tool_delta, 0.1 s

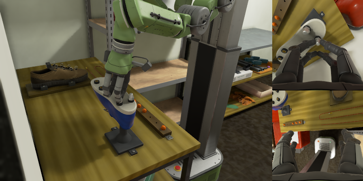R -28 270 1167, -18 87 -45, -44 34 83, 126, tips 18 -74 147, 18 74 147, -18 74 147, -18 -74 147. L -61 336 606, -17 98 4, -27 -1 -96, 9, tips 19 13 146, 18 -12 146, -18 -7 144, -18 5 144. Base. Camera 538, 1 47 88, 100 -2 0

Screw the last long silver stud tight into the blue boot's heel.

R501500500 L501492501511500557491t500489495i500514494m500507497r500493497 B500500500
